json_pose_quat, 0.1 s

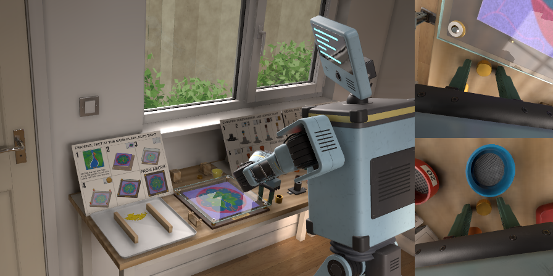R 580 -444 12, 0 0 -100, -100 7 0, 46. L 443 -11 14, -1 1 -100, 98 18 -1, 46. Base. Camera -863 1279 1051, 75 -54 -38, -55 -83 8
{"right": {"position": [0.580, -0.444, 0.012], "rotation": [0.002, -0.680, 0.733, 0.001], "gripper": 0.046}, "left": {"position": [0.443, -0.011, 0.014], "rotation": [0.005, -0.641, -0.768, 0.000], "gripper": 0.046}, "base": [0.000, 0.000, 0.000]}

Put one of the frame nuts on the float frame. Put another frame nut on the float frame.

{"right": {"gripper": 0.006}, "left": {"gripper": 0.006}}
